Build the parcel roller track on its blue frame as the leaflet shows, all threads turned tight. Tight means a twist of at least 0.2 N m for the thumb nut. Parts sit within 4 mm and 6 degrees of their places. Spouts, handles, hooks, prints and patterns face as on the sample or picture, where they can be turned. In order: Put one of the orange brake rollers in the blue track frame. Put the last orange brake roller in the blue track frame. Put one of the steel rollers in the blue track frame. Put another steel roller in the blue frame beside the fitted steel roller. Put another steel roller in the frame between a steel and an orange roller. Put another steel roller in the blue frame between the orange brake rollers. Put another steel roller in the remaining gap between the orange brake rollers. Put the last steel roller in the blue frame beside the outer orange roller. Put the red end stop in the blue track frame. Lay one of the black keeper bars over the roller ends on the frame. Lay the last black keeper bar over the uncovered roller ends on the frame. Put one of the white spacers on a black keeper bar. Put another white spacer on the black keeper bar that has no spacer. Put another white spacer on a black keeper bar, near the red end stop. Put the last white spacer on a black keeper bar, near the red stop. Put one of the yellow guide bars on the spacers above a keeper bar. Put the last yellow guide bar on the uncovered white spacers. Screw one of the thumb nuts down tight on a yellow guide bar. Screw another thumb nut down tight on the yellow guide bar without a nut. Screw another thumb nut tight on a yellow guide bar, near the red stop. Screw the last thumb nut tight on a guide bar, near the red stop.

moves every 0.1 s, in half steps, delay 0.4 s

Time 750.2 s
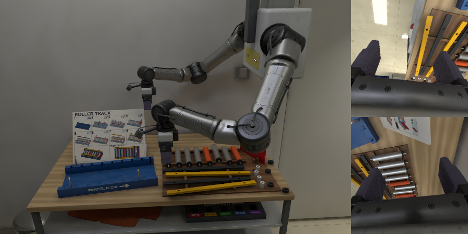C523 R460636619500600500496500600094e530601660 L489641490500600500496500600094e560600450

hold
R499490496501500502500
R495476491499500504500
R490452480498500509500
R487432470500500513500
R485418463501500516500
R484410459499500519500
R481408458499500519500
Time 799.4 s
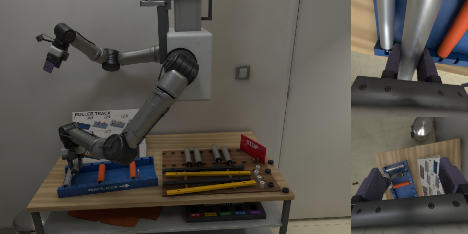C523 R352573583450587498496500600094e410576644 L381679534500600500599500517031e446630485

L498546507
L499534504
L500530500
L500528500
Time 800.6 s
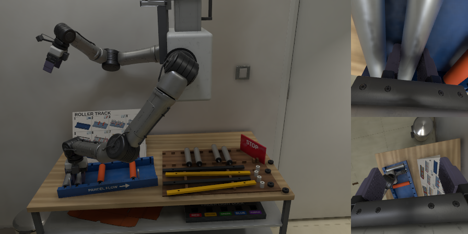C523 R352573583450587498496500600094e410576644 L381699537500600500598500517031e447633493

hold
hold
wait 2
L502496499
L500482500
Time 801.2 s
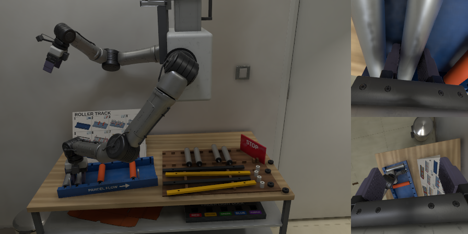C523 R352573583450587498496500600094e410576644 L381699537500600500598500517038e447633493

L500464500
L504446499
L513440502
L537456512
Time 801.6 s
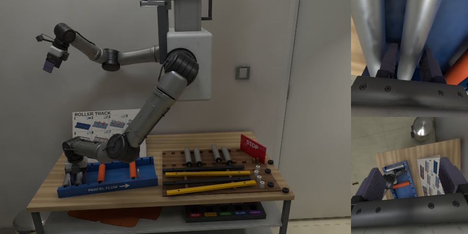C523 R352573583450587498496500600094e410576644 L381698537500600500598500517041e447633493

L564480519501502498500
L587496526
L600502529500502500500
L603504532500504500500
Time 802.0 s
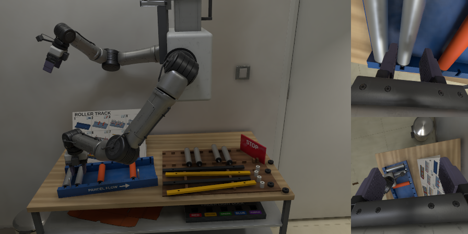C523 R352573583450587498496500600094e410576644 L382688537500600500598500517041e447633489

L605506531500504500503
L603504532500504500500
L603504532
L603504530499502498500
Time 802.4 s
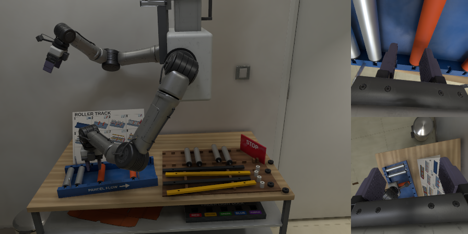C523 R352573583450587498496500600094e410576644 L399686542500600500599500516041e457638484

L605504529499504498500
L605504531
L603504532500504500500
L603504532
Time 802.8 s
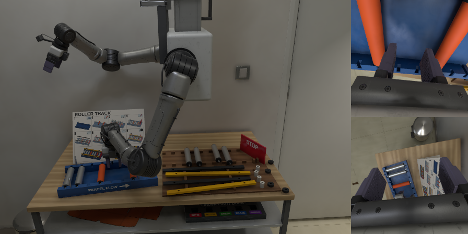C523 R352573583450587498496500600094e410576644 L422687549500600500599500513044e468643482

L603504530500504500500
L603504530
L603504532499502498500
L603504532499504498500
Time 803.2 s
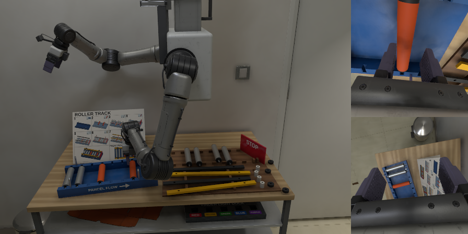C523 R352573583450587498496500600094e410576644 L448687556500600500599500511044e480648482

L603504532
L605504529502504499500
L605504529
L603506530500502500500
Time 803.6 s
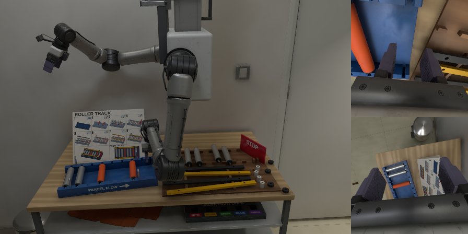C523 R352573583450587498496500600094e410576644 L470688563500600499600500509044e492651485

L601506530500504500500
L592504527
L576504523
L551502516
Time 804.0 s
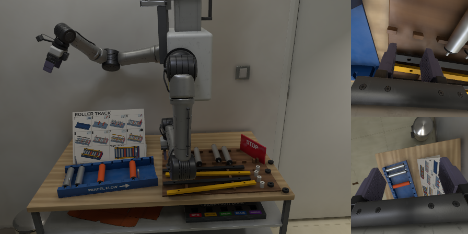C523 R352573583450587498496500600094e410576644 L493689570500600500600500506044e504653489

L528502508500502500500
hold
L502500499
hold
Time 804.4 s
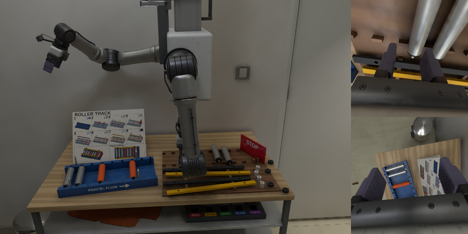C523 R352573583450587498496500600094e410576644 L512690575500600500600500505044e515653494

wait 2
L499508511
L501514523
L500522534
L500528534
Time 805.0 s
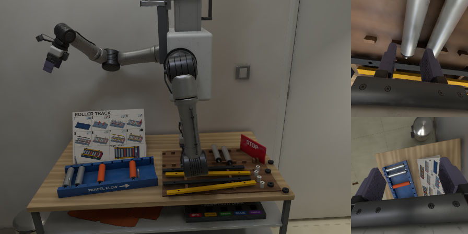C523 R352573583450587498496500600094e410576644 L514690576500600500600500504044e517653495

L499532523
L499532511
L501528502
L500522500
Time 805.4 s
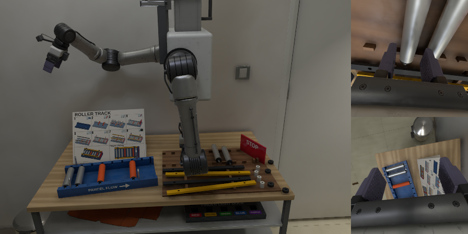C523 R352573583450587498496500600094e410576644 L514693580500600500600500504044e517654499

L500512500
hold
L500500500499500498500
L500500500499500498481
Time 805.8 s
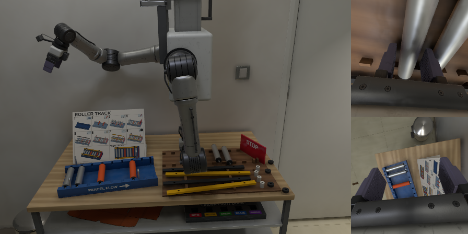C523 R352573583450587498496500600094e410576644 L513700583500600500600500504044e516654502

hold
L500502500
hold
L500500500
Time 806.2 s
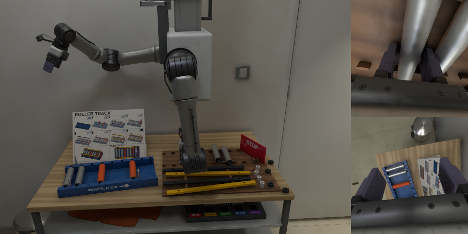C523 R352573583450587498496500600094e410576644 L513701583500600500600500504044e516654502

hold
hold
hold
L500480500
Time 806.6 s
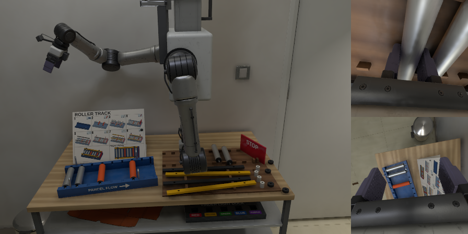C523 R352573583450587498496500600094e410576644 L513702583501600500600499504031e516654502

L499460498
L495440497
L484430494
L458440485500498500500
L432460474e460502485
L411474466500496500500e447502476
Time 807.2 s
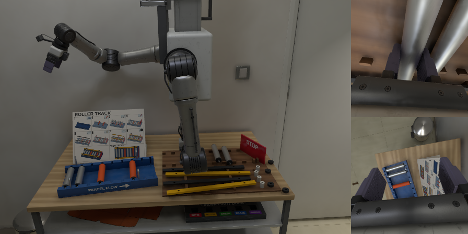C523 R352573583450587498496500600094e410576644 L513697583501600500600499504031e517654502

L401476463
L399476461500496500500
L399476461501496502500
L398476459
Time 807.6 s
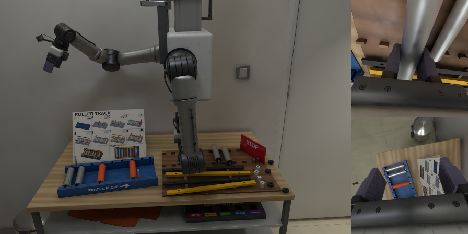C523 R352573583450587498496500600094e410576644 L505685580501600500600499505031e513654500

L398476459500496500500
L396478460
L397480462498496501500
L397486462
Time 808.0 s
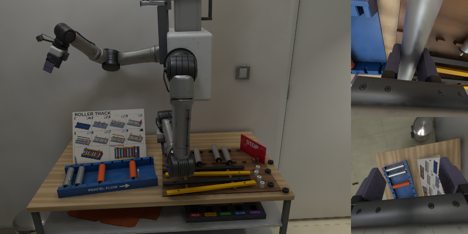C523 R352573583450587498496500600094e410576644 L483680572501600500600499508031e501654494

L398490459501496502500
L403496460
L408500463500498500500
L406504465500496500500
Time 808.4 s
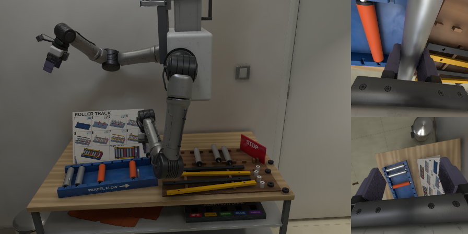C523 R352573583450587498496500600094e410576644 L464676564501600500600499509031e488652489

L403508462
L401510461501496502500
L398510459
L396510460500496500500
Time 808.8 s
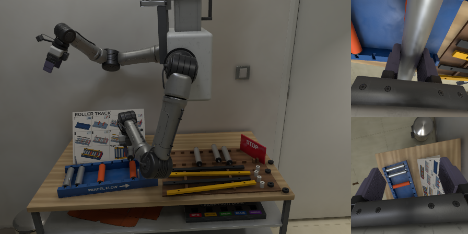C523 R352573583450587498496500600094e410576644 L440675554501600500599499512031e477648485

L399510461
L408508465501498502500
L422506469501498502500
L448504480
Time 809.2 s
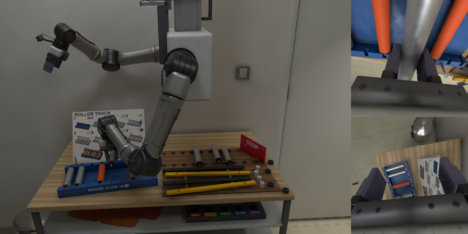C523 R352573583450587498496500600094e410576644 L418677546501600500599499515031e467643482

L472502490500498500500
L489500497
hold
hold
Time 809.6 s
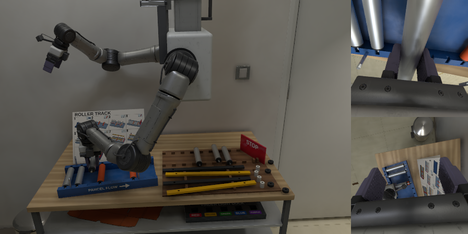C523 R352573583450587498496500600094e410576644 L398679538501600500599499517031e457638482

hold
hold
L500500500
L500502500
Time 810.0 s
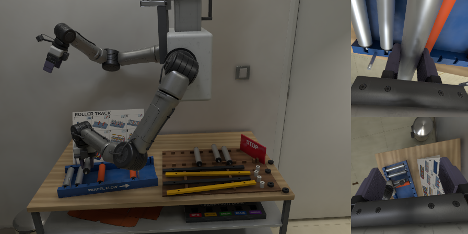C523 R352573583450587498496500600094e410576644 L394679537501600500598499518031e455637483

L499516504
L498532509
L499544511501500502500
L497550511
L498546507
L499534504
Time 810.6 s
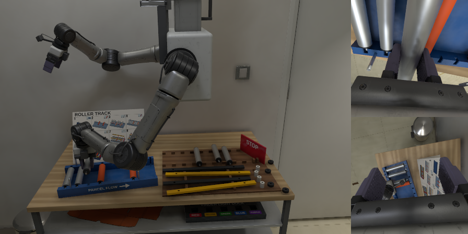C523 R352573583450587498496500600094e410576644 L394681537501600500598499518031e455637484

L500528500
L499528498
L500526500
L500522500
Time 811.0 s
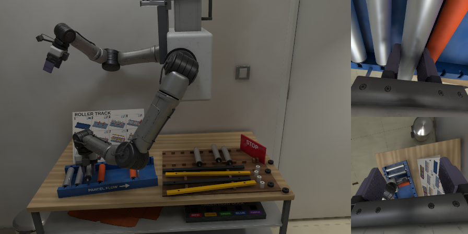C523 R352573583450587498496500600094e410576644 L394691539500600500598500518031e456639487

L500514500
hold
hold
L500500500500500500510
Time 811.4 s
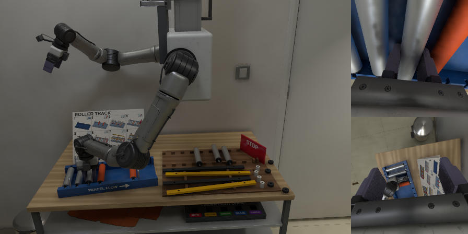C523 R352573583450587498496500600094e410576644 L394697539500600500598500518031e457639489

hold
hold
hold
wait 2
L500496500
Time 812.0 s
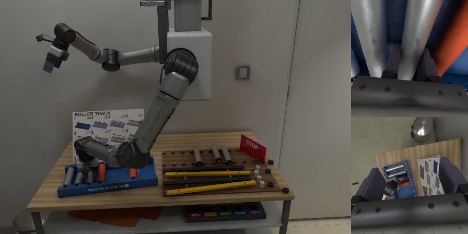C523 R352573583450587498496500600094e410576644 L394699539500600500598500518031e457640489

L500482500
L500464500
L504446501
L514438504
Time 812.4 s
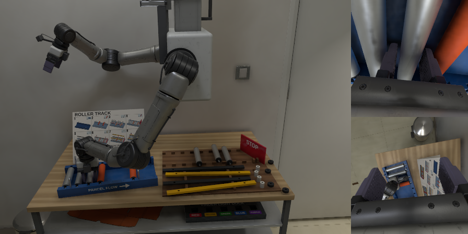C523 R352573583450587498496500600094e410576644 L394699539500600500598500518041e457640489

L536456510500502500500
L563480517
L588498524499502498500
L600504529499504498500
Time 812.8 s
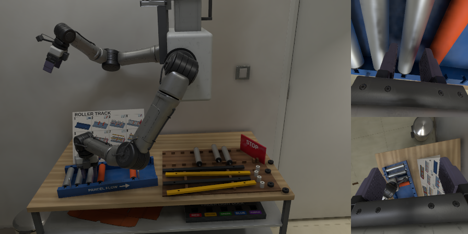C523 R352573583450587498496500600094e410576644 L394692539500600500598500518041e457639487

L603504530500504500500
L605504529500504500503
L605504529
L605504529499502498500e561522503
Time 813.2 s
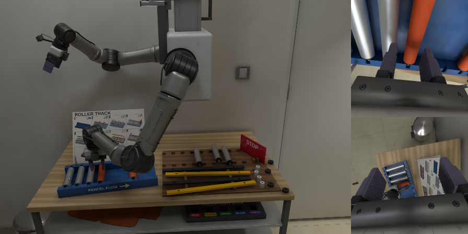C523 R352573583450587498496500600094e410576644 L406686543500600500599500516041e463641484

L605504529500504500500e562520505
L605506529500504500500
L605506529500504500500
L603504530
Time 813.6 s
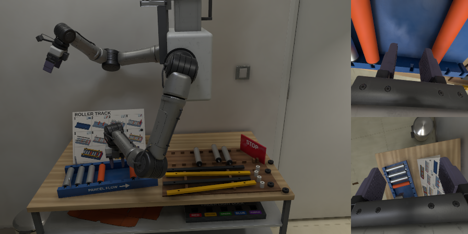C523 R352573583450587498496500600094e410576644 L429687549500600500599500514041e475646482

L605504529499502498500
L605504529499504498500
L605504529
L603504530500504500500
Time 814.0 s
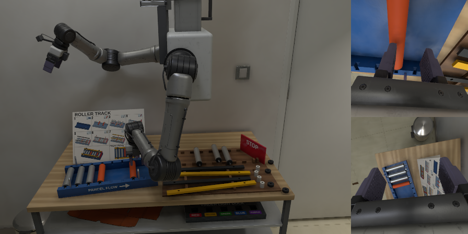C523 R352573583450587498496500600094e410576644 L452688555499600500599501511044e489650483

L605504529
L605504529502504499500
L605504529
L604504527500502500500
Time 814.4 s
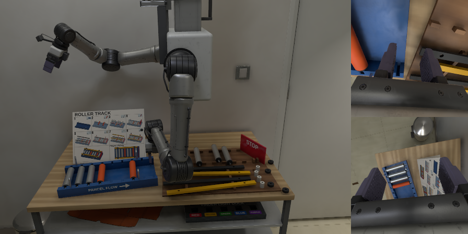C523 R352573583450587498496500600094e410576644 L475688562500600499600500509044e501652485

L605504529500504500500
L603504530499504498500
L591504525
L577502521500502500500
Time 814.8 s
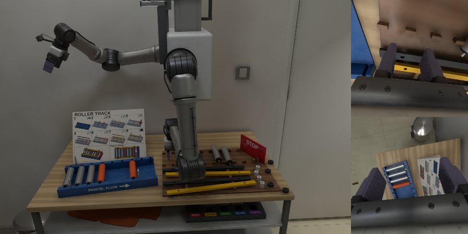C523 R352573583450587498496500600094e410576644 L497689568500600500600500507044e514653488

L552502514
L528502508
L509500503
hold
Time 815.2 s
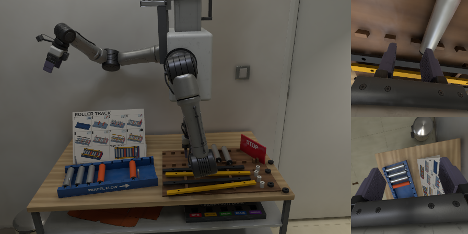C523 R352573583450587498496500600094e410576644 L519690574500600500600500505044e526652493

hold
L499506511
L499514523
L500522534
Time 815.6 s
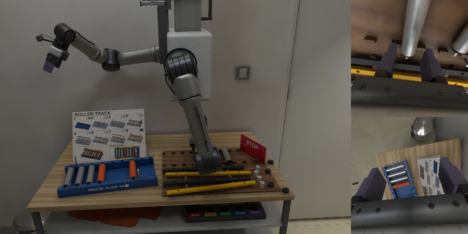C523 R352573583450587498496500600094e410576644 L527690576500600500600500504044e530651495

L500528534
L499532523
L499532511
L499528502
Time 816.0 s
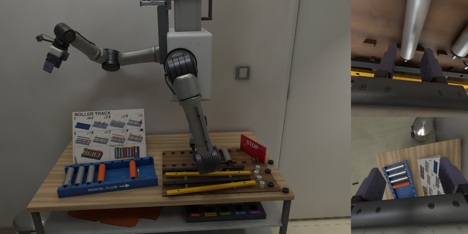C523 R352573583450587498496500600094e410576644 L527692579500600500600500504044e530651497

L500522500
L500512500
hold
hold
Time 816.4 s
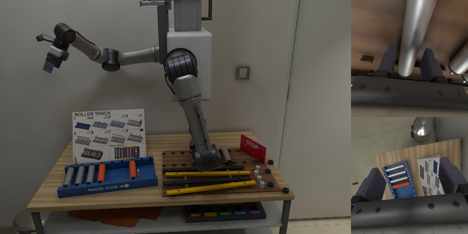C523 R352573583450587498496500600094e410576644 L527698584500600500600500504044e529652502

L499500498499500498481
hold
L500502500
hold
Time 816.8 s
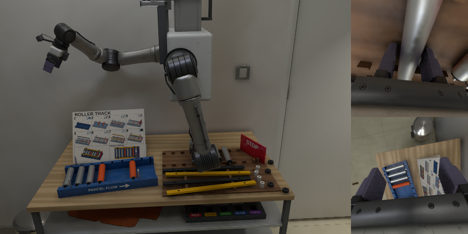C523 R352573583450587498496500600094e410576644 L527701584500600500600500504044e529652502

hold
hold
hold
hold
